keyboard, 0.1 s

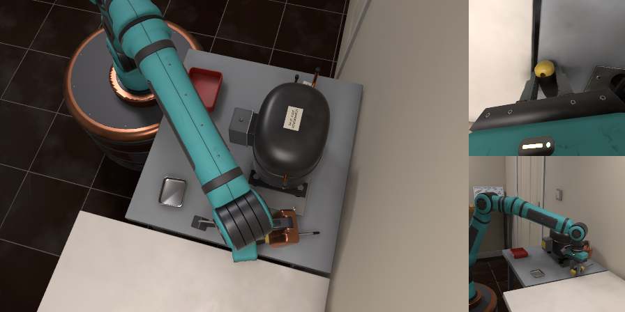R -3 850 132, 0 100 0, -9 0 100, 33. Camera 864, -2 93 37, 100 3 0

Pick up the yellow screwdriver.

> x10
